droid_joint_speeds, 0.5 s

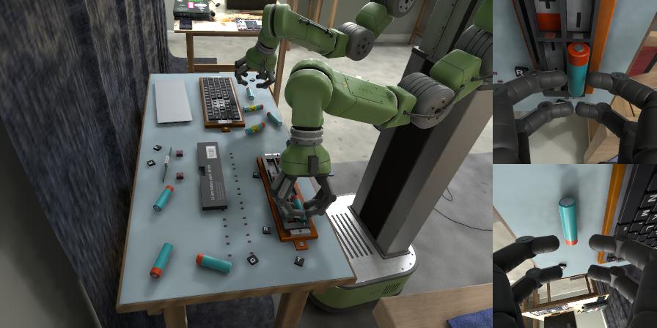R joints -12 -26 58 81 27 -143 68, 438 -237 47, 9 -44 -89, 97 -15 17, 28, tips 18 -22 131, 18 21 131, -18 21 131, -18 -22 131. L joints 6 -12 55 67 26 -131 29, 495 332 35, 4 36 -93, -99 10 0, 18, tips 18 18 131, 18 -16 131, -18 -8 130, -18 9 130. Torso joints 698. Base. Camera 752 719 522, -25 -73 -63, -96 27 7

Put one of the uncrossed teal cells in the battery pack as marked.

[0.00, 0.00, 0.00, 0.00, 0.00, 0.00, 0.00, 0.78, 0.000, 0.000, 0.000, 0.000, 0.000, 0.000, 0.000, 0.000, 0.000, 0.000, 0.000, 0.000, 0.12, -0.01, 0.20, -0.14, 0.47, -0.21, 0.10, 1.00, 0.000, -0.020, -0.008, 0.000, 0.023, -0.010, 0.000, 0.023, -0.011, 0.000, -0.023, -0.011, 0.000, 0.000, 0.000, 0.000]
